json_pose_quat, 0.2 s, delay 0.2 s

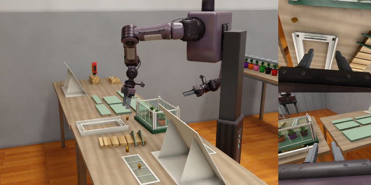R 294 -277 140, 78 56 -26, 59 -81 0, 34. L 494 179 143, 13 17 -98, -79 61 0, 58. Base. Camera -582 1760 732, 51 -82 -26, -85 -52 -1
{"right": {"position": [0.294, -0.277, 0.140], "rotation": [0.186, -0.756, -0.246, -0.578], "gripper": 0.034}, "left": {"position": [0.494, 0.179, 0.143], "rotation": [0.097, -0.437, 0.893, 0.049], "gripper": 0.058}, "base": [0.000, 0.000, 0.000]}

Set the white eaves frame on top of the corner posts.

{"left": {"position": [0.528, 0.265, 0.105], "rotation": [0.143, -0.426, 0.891, 0.068]}}
